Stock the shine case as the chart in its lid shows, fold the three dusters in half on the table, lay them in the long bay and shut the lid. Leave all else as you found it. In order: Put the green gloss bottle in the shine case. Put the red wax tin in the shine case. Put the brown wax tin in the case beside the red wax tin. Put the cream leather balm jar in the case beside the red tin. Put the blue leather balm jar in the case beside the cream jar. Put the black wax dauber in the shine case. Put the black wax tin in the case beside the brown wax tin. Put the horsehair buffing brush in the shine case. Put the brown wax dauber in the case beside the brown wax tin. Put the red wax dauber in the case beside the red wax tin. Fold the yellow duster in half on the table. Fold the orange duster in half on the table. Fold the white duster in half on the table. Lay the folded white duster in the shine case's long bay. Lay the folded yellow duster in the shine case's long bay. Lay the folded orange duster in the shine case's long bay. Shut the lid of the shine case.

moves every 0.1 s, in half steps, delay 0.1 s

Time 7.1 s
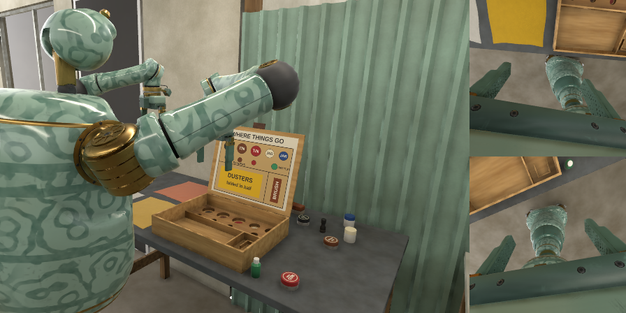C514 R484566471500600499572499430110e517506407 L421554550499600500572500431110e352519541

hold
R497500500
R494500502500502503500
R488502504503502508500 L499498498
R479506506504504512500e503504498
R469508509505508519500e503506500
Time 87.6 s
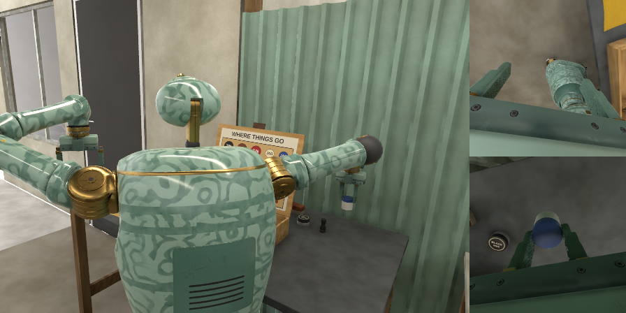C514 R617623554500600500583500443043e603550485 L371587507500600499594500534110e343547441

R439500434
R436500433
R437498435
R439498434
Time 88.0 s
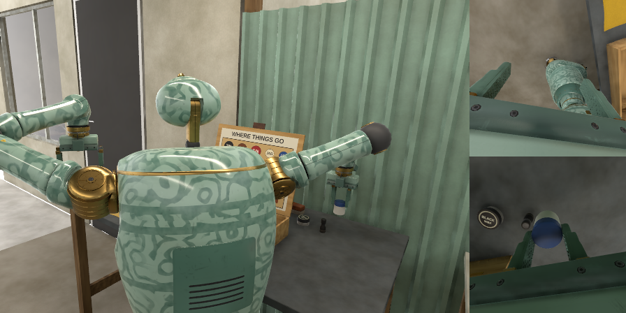C514 R606623542500600500582500443043e601542476 L371587507500600499594500534110e343547441

R437500435
R437500435e485472454
R438500436e485474454
R438500439e483474458
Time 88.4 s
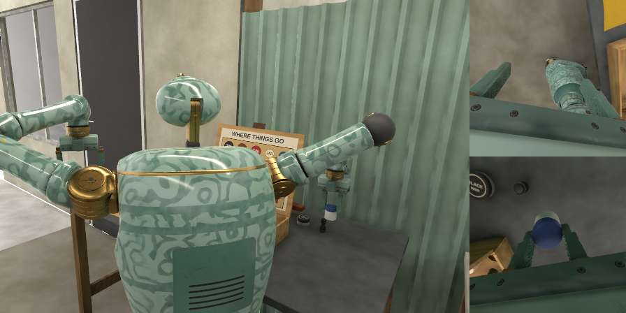C514 R591623527500600500582500443043e597532463 L371587507500600499594500534110e343547441

R436500446e482476471
R434498460e485480484
R431498483e489486506
R427498501e495490526
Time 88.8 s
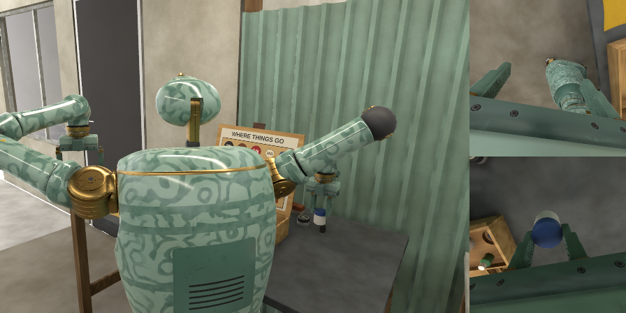C514 R579622519500600500582500443043e594529459 L371587507500600499594500534110e343547441

R423498519e499496548
R422496533e505502565
R421496538
R421496541
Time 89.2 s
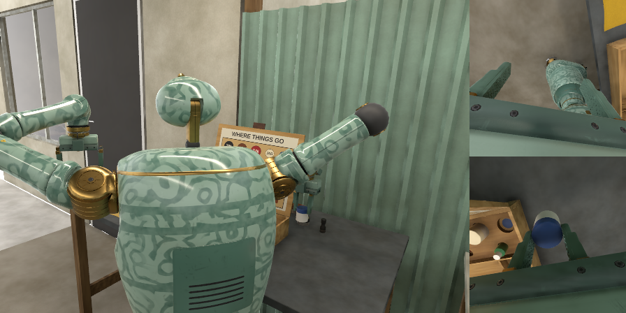C514 R563622523500600499582499443043e594527469 L371587507500600499594501534110e343547441

R419498542
R422500543
R428508538e492526582
R440518531e492530575
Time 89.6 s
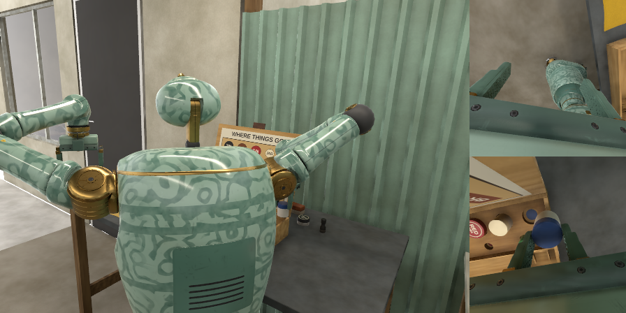C514 R545622533500600499582499443043e592531491 L371587507500600499594501534110e343547441

R459536522e495534562
R476550511
R488554504
R496548501
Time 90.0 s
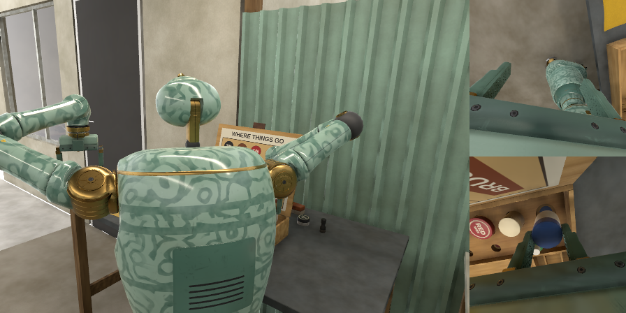C514 R539632536500600499582500443043e591538503 L371587507500600499594501534110e343547441

R499540498
R499530498
R499516498
hold
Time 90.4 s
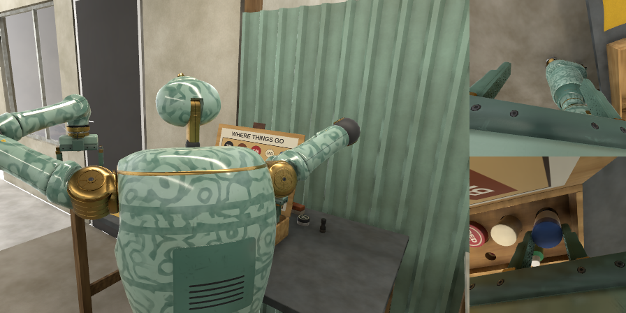C514 R539638535500600499582500443043e591542506 L371587507500600499594500534110e343547441

hold
R502500499
R502504499
R500508500
R499510498
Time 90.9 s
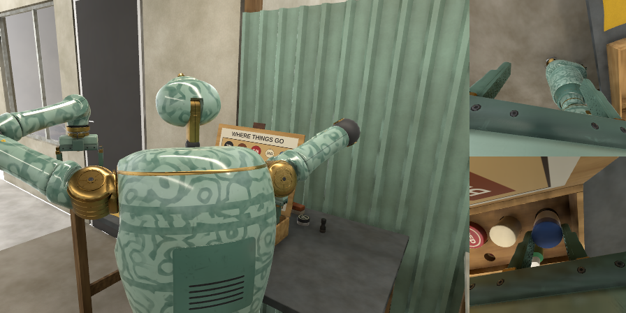C514 R539639535500600500582500443043e591543507 L371587507500600499594500534110e343547441

R499508498
R500506500
R500506500e506512501
R500506500
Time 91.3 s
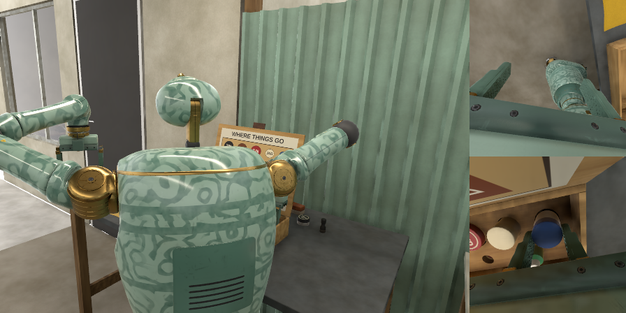C514 R538641535500600500582500443043e591545508 L371587507500600499594500534110e343547441

R500506500
R502508499
R502508499
R499506498
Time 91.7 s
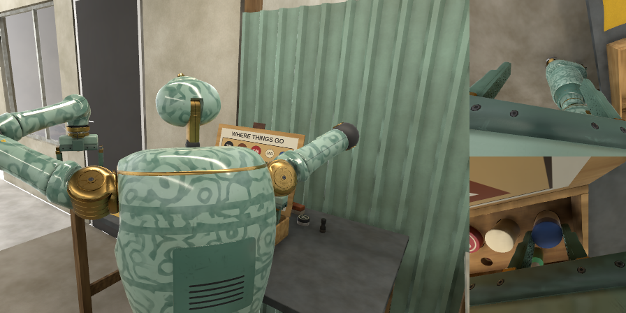C514 R539643535500600500582500443043e592546508 L371587507500600499594500534110e343547441

R499506498
R500506500
R500506500
R500504500
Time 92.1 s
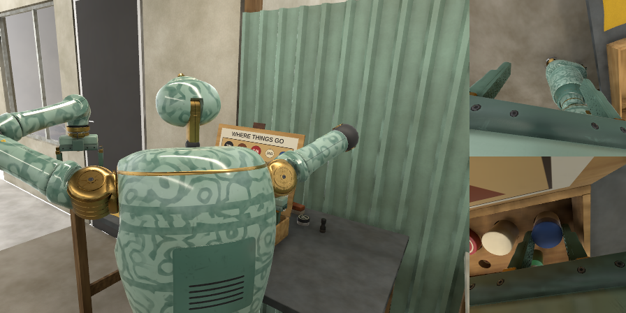C514 R539645535500600500582500443043e592548509 L371587507500600499594500534110e343547441

R500498500
hold
hold
R500500497
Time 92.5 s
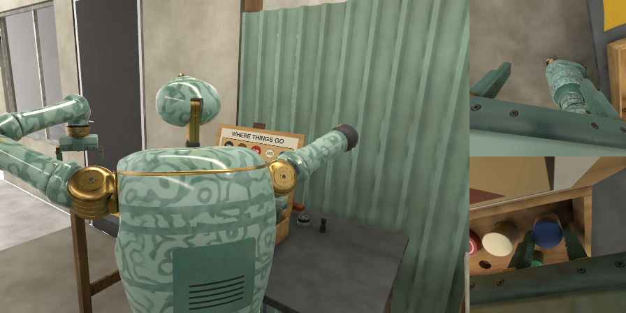C514 R538645536500600500582500443043e592548509 L371587507500600499594500534110e343547441

hold
hold
R502500499500500500510
R502500499500498500508
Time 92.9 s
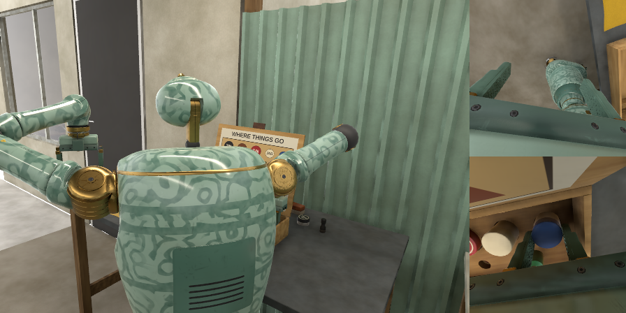C514 R538645535500600500582500443045e592548509 L371587507500600499594500534110e343547441

hold
R499498498
hold
hold
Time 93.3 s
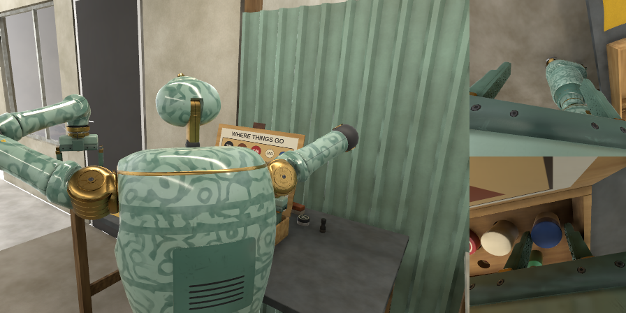C514 R538645535500600500583500444051e592548509 L371587507500600499594500534110e343547441

hold
R500488500
R500474500500502500500
R502460499
R503454498
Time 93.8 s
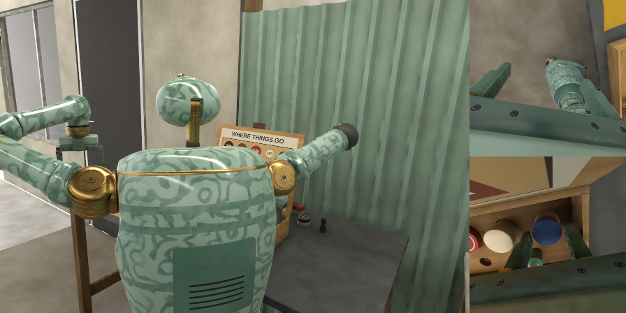C514 R538642535500600500582500443051e591546508 L371587507500600499594500534110e343547441

R508448497
R517448492
R535458480502496499500
R555472473502492499500
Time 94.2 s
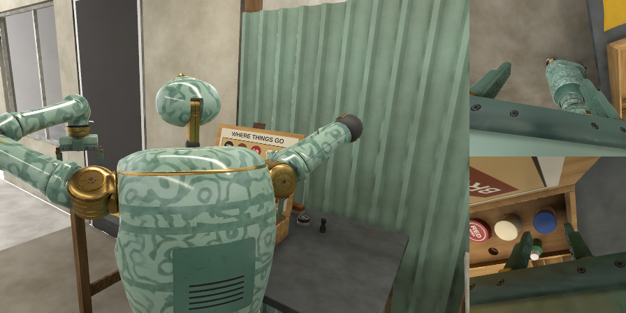C514 R540631535499600500582500443051e592537501 L371587507500600499594500534110e343547441

R569486465499490498500
R576494461499488498500
R579496459499488498500
R582496459499488498500
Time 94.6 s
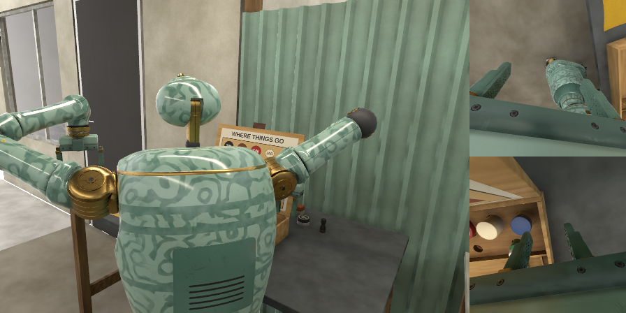C514 R553628528499600501586501449051e595531484 L371587507500600499594500534110e343547441

R580496463499488498500
R578498470499488498500
R571500488498488497500e505506458
R565502505498486497500
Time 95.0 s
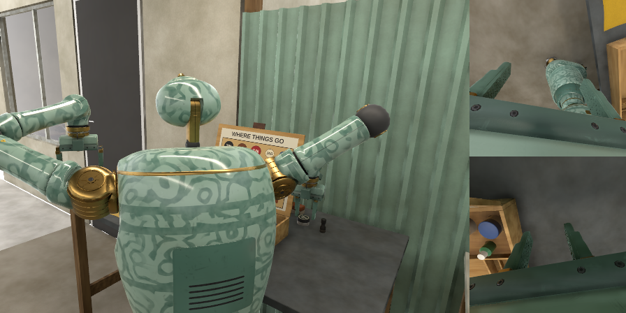C514 R572627520499600501591501458051e595529465 L371587507500600499594500534110e343547441

R559506528499482498500
R553508545499478498497
R548510562500476497500
R544512570500476497500
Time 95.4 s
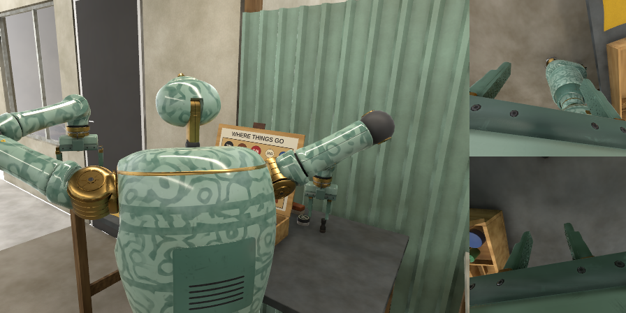C514 R582628526499600500595501469048e598533467 L371587507500600499594500534110e343547441

R539512571502480499500
R535512564502482499500
R530510555502484499500
R525508546502486499500
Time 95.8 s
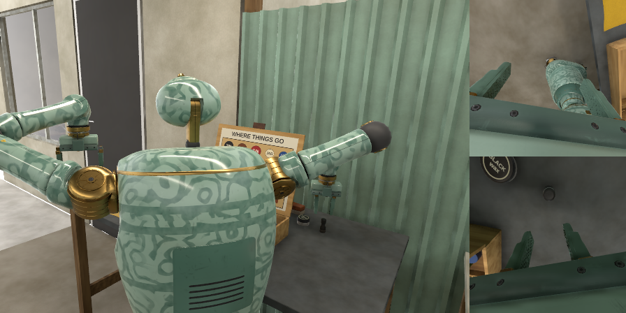C514 R591631540499600500599501485048e601542477 L371587507500600499594500534110e343547441

R521506537502488499500
R515504526500492497500
R508500514
R502500503500498500500
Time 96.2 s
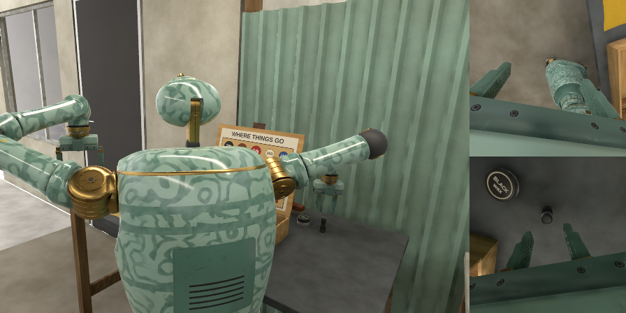C514 R595633549500600500600500494048e603548483 L371587507500600499594500534110e343547441

hold
hold
R500522500502500499495
R497546500e506526511
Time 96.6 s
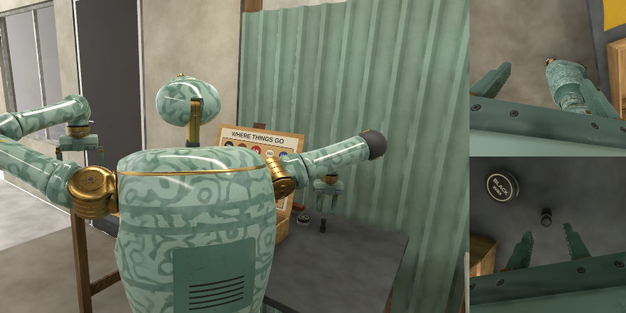C514 R596633549500600500600500494046e603548483 L371587507500600499594500534110e343547441

R496558498500500500497
R497554500
R497532500
R499510498
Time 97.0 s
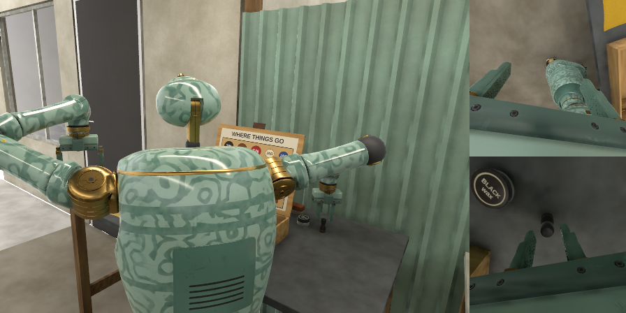C514 R595645549500600500600500494040e604554486 L371587507500600499594500534110e343547441

hold
hold
R500498500500500500494
hold
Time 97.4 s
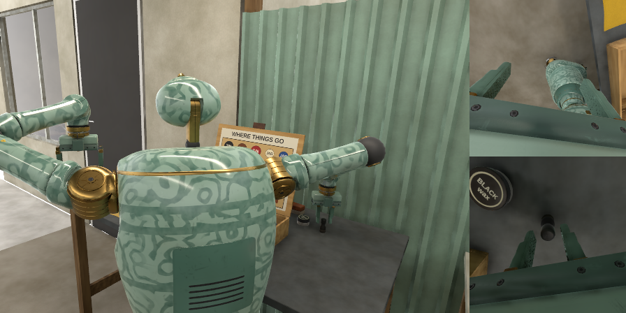C514 R595645549500600500600500494040e604554486 L371587507500600499594500534110e343547441

R500500500500500500494
R500500497
R500500497500500500494
R500498500
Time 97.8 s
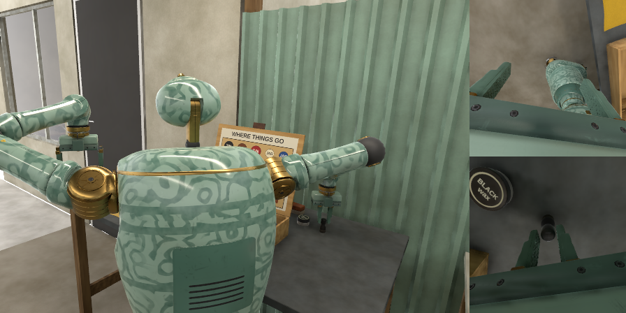C514 R595645549500600500600500494027e604554486 L371587507500600499594500534110e343547441

R500498500500500500494
hold
hold
hold
R500500500502500499494e504510495
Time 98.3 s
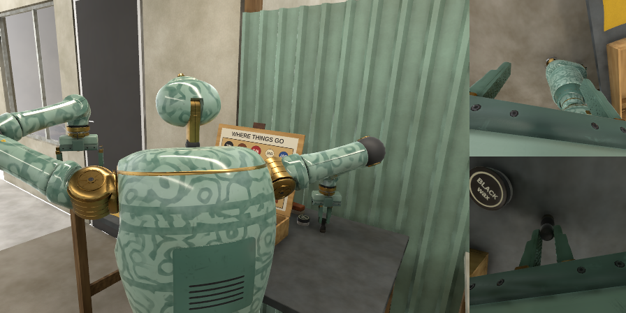C514 R595645549500600500600500494020e604554486 L371587507500600499594500534110e343547441

Re507520489
R500500500500500500500e509526488
R500500497e509530488
Re507528487
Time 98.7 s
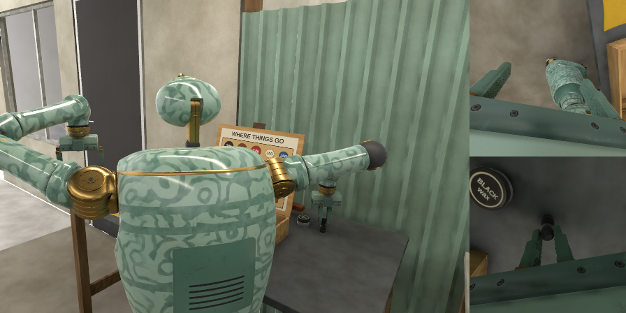C514 R595645549500600500600500494020e605559483 L371587507500600499594500534110e343547441

Re507532487
Re505528491
Re505530491
R500502497e504528492
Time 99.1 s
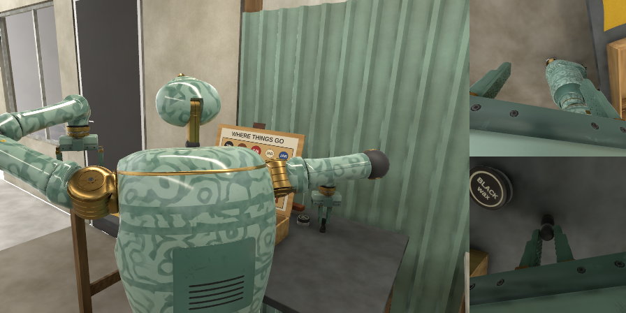C514 R595645549500600501600500495020e606563482 L371587507500600499594500534110e343547441

Re504528492
Re502526493
Re503528490
R500500497498502501500e503528490
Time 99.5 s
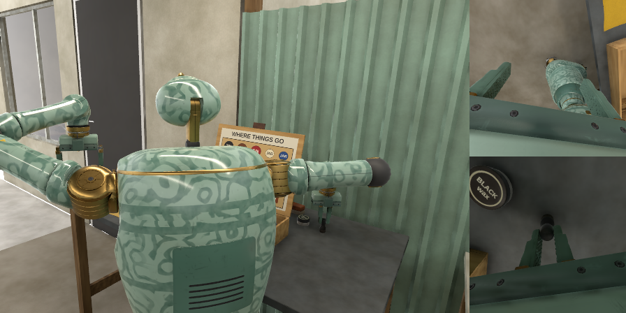C514 R595645549501600501600499495020e607571479 L371587507500600499594500534110e343547441

R500492500e501516494
R500478500e501504494
R499462498
R499450498
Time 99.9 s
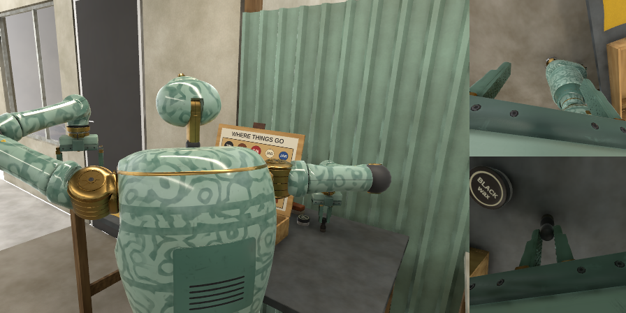C514 R595643549500600500600500494020e607573478 L371587507500600499594501534110e343547441

R500442497
R499436496500498500500
R493438485
R485444471e502498476
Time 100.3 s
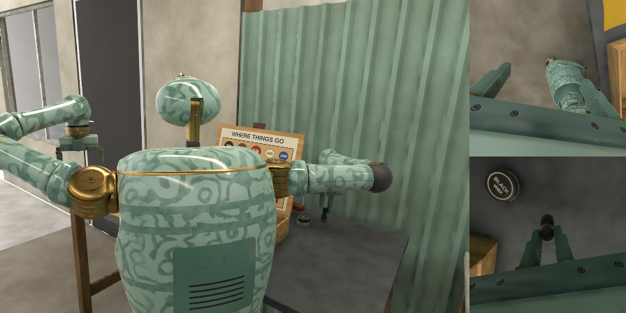C514 R595631548500600501600500495020e608571476 L371587507500600499594500534110e343547441

R476458456
R469472443
R462486431
R459494423e498496438
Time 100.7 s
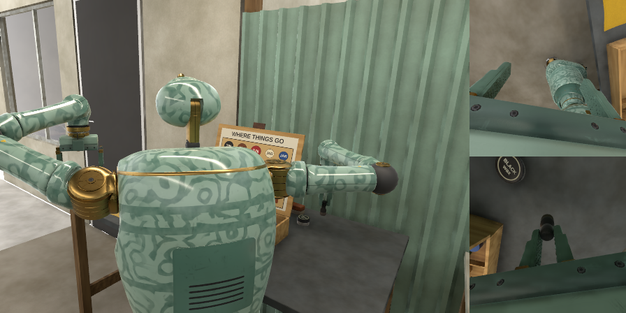C514 R589621538501600501600499495020e608569466 L371587507500600499594501534110e343547441

R456498423e495498441
R454498427e493494445
R448498442e495494461
R441500460
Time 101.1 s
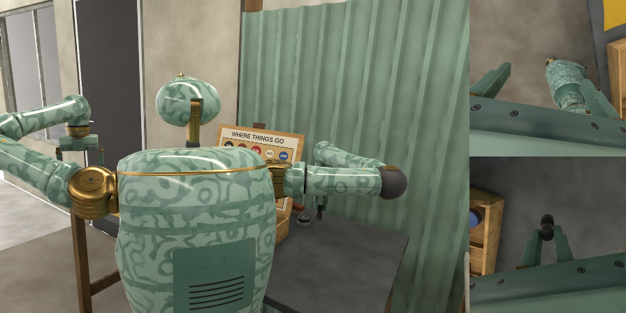C514 R580620522501600501600499495020e607569454 L371587507500600499594500534110e343547441

R435500485
R428500505
R423500522e507496578
R419500532e503504599
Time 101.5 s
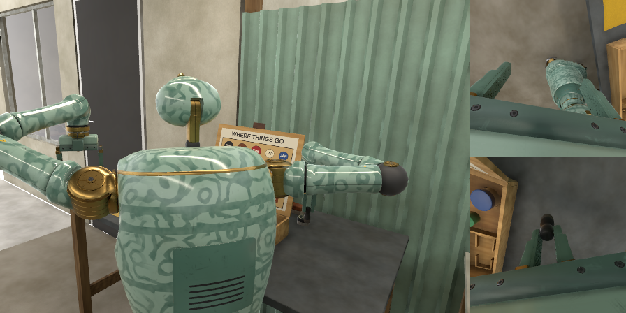C514 R567620520501600500600499495020e607566459 L371587507500600499594500534110e343547441

R417500536e498510608
R418500535
R418498535
R418498538
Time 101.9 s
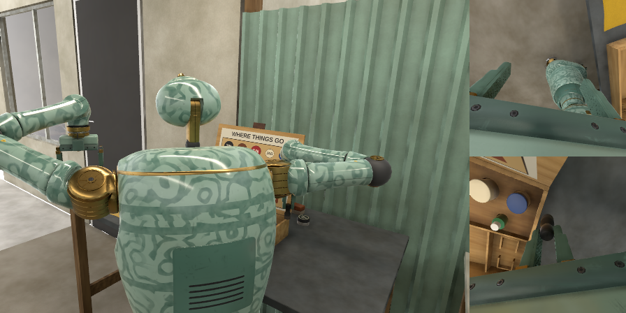C514 R548620528501600500600499495020e605569488 L371587507500600499594501534110e343547441

R418500538
R418500538501500502500
R418500538
R420500537501500502500
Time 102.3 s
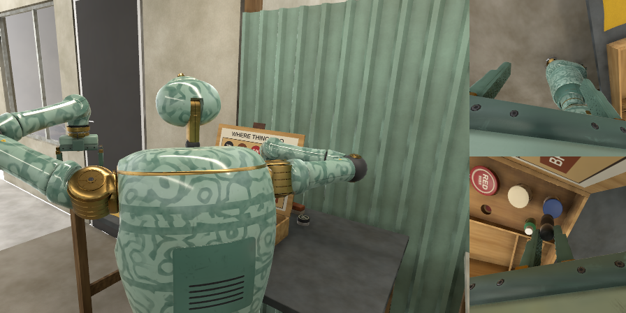C514 R530620536501600500600499495020e595574511 L371587507500600499594501534110e343547441

R421500538
R422500540
R419500540
R419500540
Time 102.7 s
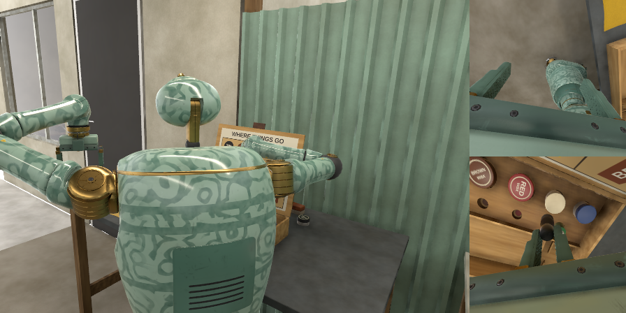C514 R515620543501600500600499495020e584577524 L371587507500600499594501534110e343547441

R421500538
R422500540
R422500540
R422500540
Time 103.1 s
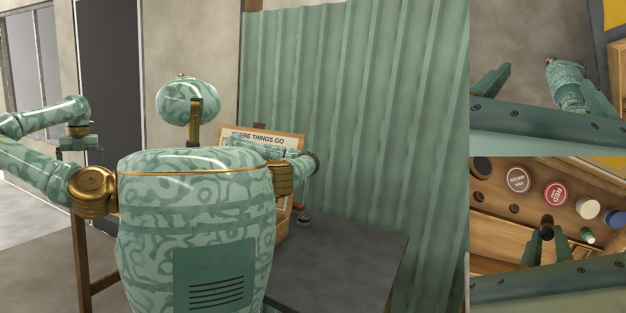C514 R498621552501600500600499495020e568578536 L371587507500600499594501534110e343547441

R421500541
R422500543
R423500541
R425502540
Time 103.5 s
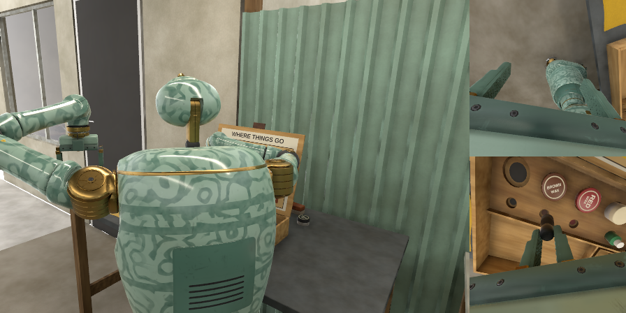C514 R481621560501600500600499495020e550578543 L371587507500600499594501534110e343547441

R434510536
R451522528
R470534520
R485542514
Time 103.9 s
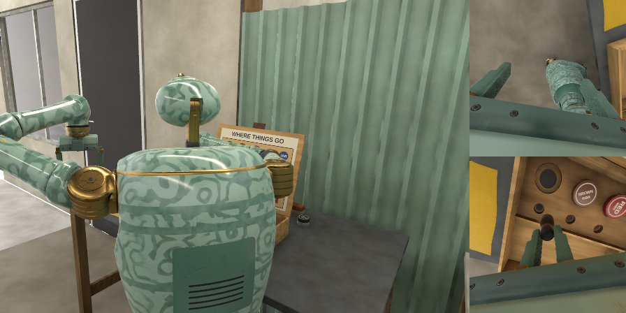C514 R465624568501600500600499495020e533581546 L371587507500600499594500534110e343547441

R495540509
R498532507
R500518503
hold
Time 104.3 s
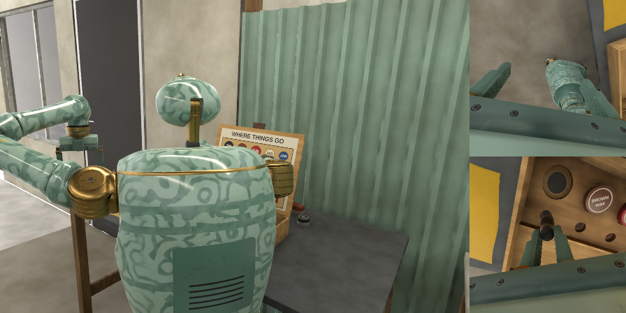C514 R464632570500600500600500495020e532585545 L371587507500600499594500534110e343547441

hold
hold
R499506498
R498514497
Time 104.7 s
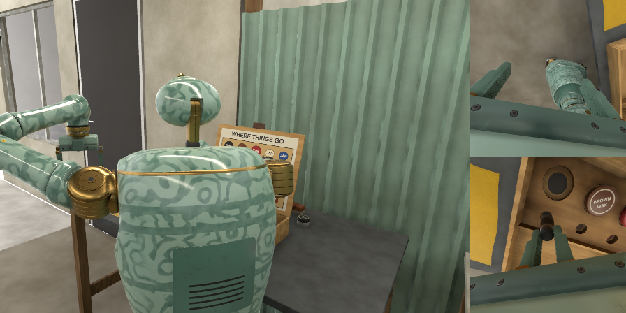C514 R464633570500600501600500495020e532586545 L371587507500600499594500534110e343547441

R496518495
R495516494
R496510495
R500504497
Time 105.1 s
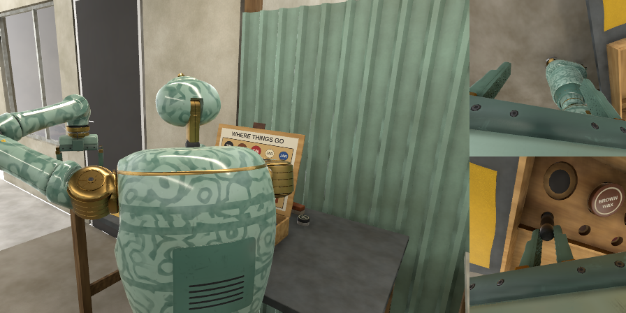C514 R463636569500600501600500495020e531588545 L371587507500600499594500534110e343547441

hold
hold
hold
R500502500e499508498
R499508498e498514497
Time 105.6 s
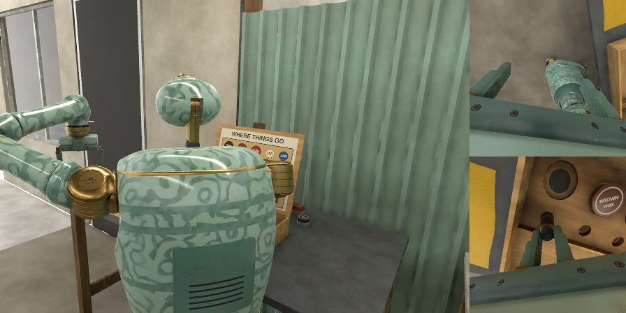C514 R463637569500600500600500495020e531589544 L371587507500600499594500534110e343547441

R499510498
R500508500
R502506499
R502506499
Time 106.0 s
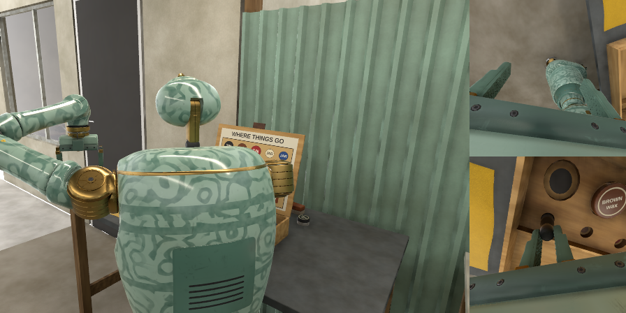C514 R463639569500600500600500495020e531590544 L371587507500600499594500534110e343547441

R502506499
R500506500
R500506500
R499506498
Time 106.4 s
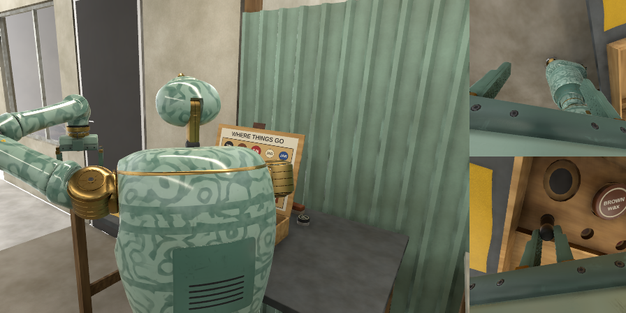C514 R463640569500600501600500495020e531591544 L371587507500600499594500534110e343547441

R500506497
R502506499
R502506499
R500506500
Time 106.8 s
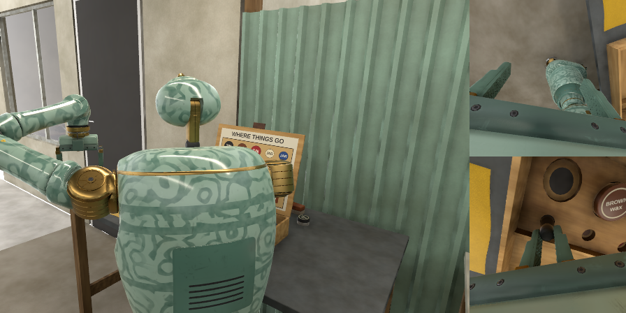C514 R463642569500600500600500495020e531592544 L371587507500600499594500534110e343547441

hold
hold
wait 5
R502498499500500500512
hold
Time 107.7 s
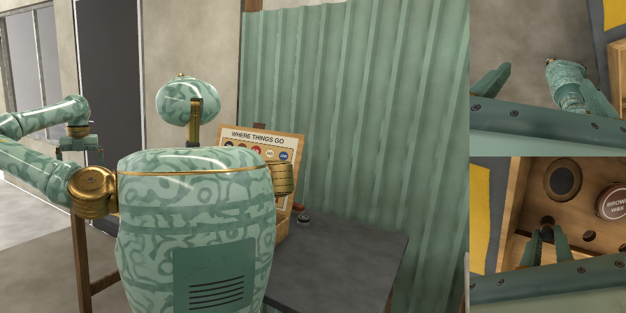C514 R463642569500600500600500495020e531593544 L371587507500600499594500534110e343547441

hold
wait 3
R500498500 L502496499
R499486498e501470502 L500486497e502484496
R499466498e503438498 L502468496e507464492
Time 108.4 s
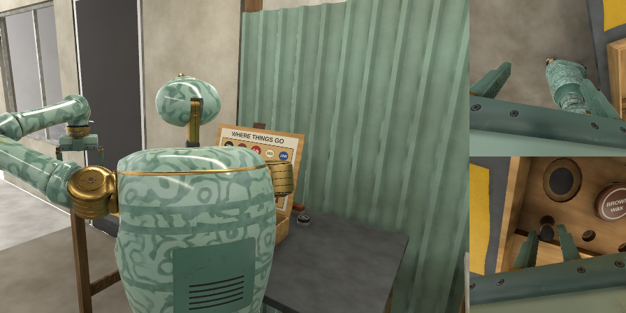C514 R463642569500600500600500495032e531593544 L371587507500600499594500534110e343547441

R500448497501500502500e502422493 L502452496e508450491
R502446496e500424490 L502446496501500502500e509446493
R502448499e497430490 L502448499e511444494
R500454500e494438489 L498454501500500500500e511448494
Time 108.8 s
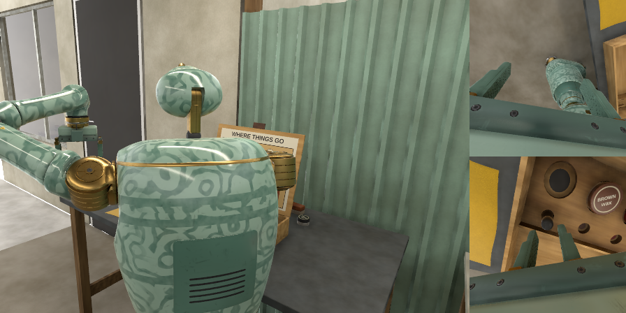C514 R463632569500600501600500495032e531574542 L371576506499600500594501534110e346534440

R500466500e493448488 L500466503e508456497
R501484502e493468491 L498484501e504470499
R500498500e496488495 L500496500500500500500
hold
